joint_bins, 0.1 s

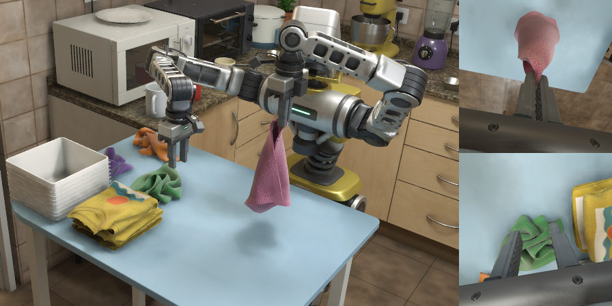R joints 111 39 -97 96 -73 94 -35, 451 -165 151, -1 0 -100, 100 4 -1, 36. L joints 138 27 -100 82 -49 108 -29, 390 116 340, -1 0 -100, -100 -4 1, 4. Torso joints 395. Base. Camera 1507 774 906, -72 -52 -46, -61 79 6

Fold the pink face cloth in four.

127 133 130 133 129 123 131 83 129 128 127 127 129 128 134 0 128 128 128 128
